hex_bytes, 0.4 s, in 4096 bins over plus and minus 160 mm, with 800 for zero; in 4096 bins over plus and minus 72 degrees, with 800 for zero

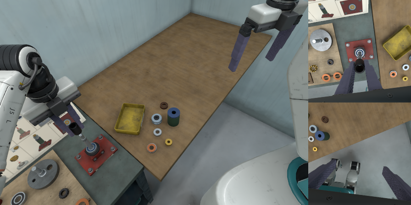R 290 342 428, 0 100 0, 95 0 32, 128. L -275 444 264, 0 100 0, 67 0 74, 25. Base. Camera 658, -4 78 63, 100 6 0

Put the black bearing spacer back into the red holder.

800800800800800800000801801A11800800800FFF800800800
